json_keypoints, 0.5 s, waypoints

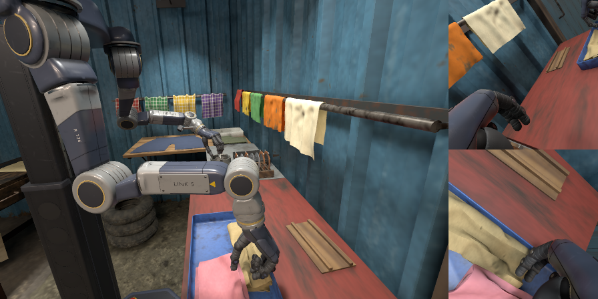R 429 -296 879, -47 -1 -88, 88 0 -47, 37, tips 15 21 124, 24 73 125, 6 74 125, -10 41 66, -22 39 60. L 403 318 972, 27 -27 -93, -66 65 -38, 45, tips 15 -17 124, 24 -77 125, 6 -77 125, -10 -40 66, -21 -39 60. Base. Camera 359 -689 1290, 8 95 -29, 99 -10 -5
{"right": {"points": [485.0, -294.4, 984.7, 403.3, -295.8, 892.2, 454.1, -295.9, 865.2], "thumb": [14.8, 20.9, 124.0], "index": [23.7, 73.2, 125.4], "middle": [6.4, 73.5, 124.9], "ring": [-9.7, 40.6, 65.8], "little": [-21.6, 39.4, 59.8]}, "left": {"points": [370.7, 350.0, 1082.7, 381.2, 338.9, 959.4, 423.9, 296.7, 983.8], "thumb": [14.9, -17.0, 124.0], "index": [23.5, -76.7, 125.2], "middle": [6.5, -76.8, 125.3], "ring": [-9.7, -40.3, 66.0], "little": [-21.0, -39.4, 59.7]}, "base": [0.0, 0.0, 0.000]}

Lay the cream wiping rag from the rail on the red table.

{"right": {"points": [499.4, -291.1, 1026.1, 414.1, -292.6, 935.6, 472.2, -292.6, 904.7], "thumb": [14.8, 16.2, 124.0], "index": [23.7, 76.8, 125.4], "middle": [6.3, 77.1, 124.9], "ring": [-9.8, 40.7, 65.5], "little": [-21.5, 39.5, 59.8]}, "left": {"points": [370.7, 350.2, 1082.6, 381.5, 338.9, 959.4, 423.7, 297.1, 983.6], "thumb": [15.1, -17.5, 124.1], "index": [23.5, -76.8, 125.1], "middle": [6.5, -76.8, 125.2], "ring": [-9.7, -40.3, 65.6], "little": [-21.3, -39.5, 58.4]}, "base": [0.0, -0.4, 0.000]}
